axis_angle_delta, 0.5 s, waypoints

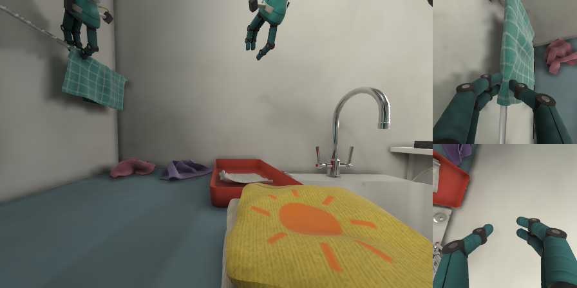R 711 -166 463, 83 17 -53, 44 38 81, 39, tips 0 -29 146, 12 28 147, -12 28 147. L 683 400 426, 49 53 -69, -5 -78 -63, 8, tips 0 13 146, 12 -12 147, -12 -11 149. Base. Head -3 3. Camera 195 -3 158, 100 -5 -5, -5 -100 0

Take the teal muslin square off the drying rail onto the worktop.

right position: -0.1 -0.2 -0.1; rotation: 1.00 0.04 0.00 0.1; gripper: 4.0; thumb: 0.0 0.0 0.0; index: 0.0 0.0 0.0; middle: 0.0 0.0 0.0
left position: -0.1 -1.1 1.3; rotation: 0.52 -0.69 -0.50 0.8; gripper: 0.0; thumb: 0.0 -2.8 -1.5; index: 0.0 2.2 -1.0; middle: 0.0 2.5 -1.3
base: 0.0 0.0 -0.1
head: 0.1 0.1
